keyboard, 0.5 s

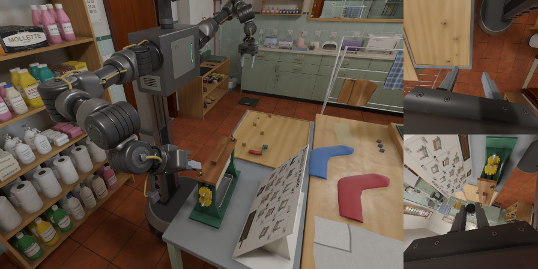R -35 418 465, 60 61 51, -80 50 34, 21. L 271 383 1350, 0 100 0, -80 0 61, 54. Base. Camera 1614, -1 55 83, 100 3 0

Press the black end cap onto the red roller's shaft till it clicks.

R> f42 x20 B 0 0 0.1
